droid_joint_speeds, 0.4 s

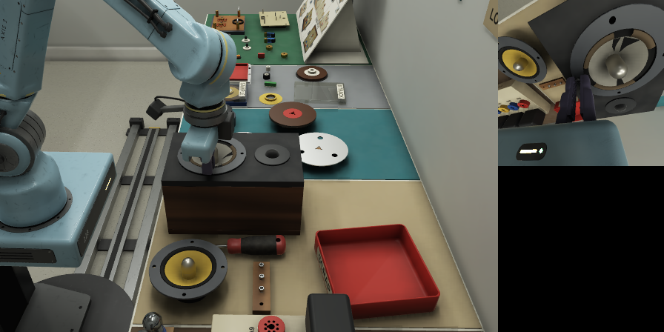R joints -7 17 -30 107 -10 69 -39, 474 -132 145, 0 0 -100, 12 99 0, 7. Torso joints 381. Base. Camera 570 -805 641, -3 80 -60, 100 4 -1

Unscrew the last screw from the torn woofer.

[0.33, -0.05, 0.41, 0.01, -0.14, -0.01, -1.82, 0.94, 0.000, 0.000, 0.000, 0.000]
